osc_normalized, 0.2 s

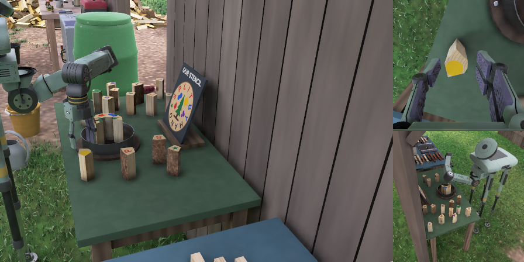R 392 -364 148, 0 1 -100, 92 39 0, 58. Base. Camera 232 -1570 775, 40 80 -44, 90 -43 4

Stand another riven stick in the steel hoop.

[-0.016, -0.026, -0.015, 0.001, -0.001, 0.006, 0.04, 0.000, 0.000, 0.000]
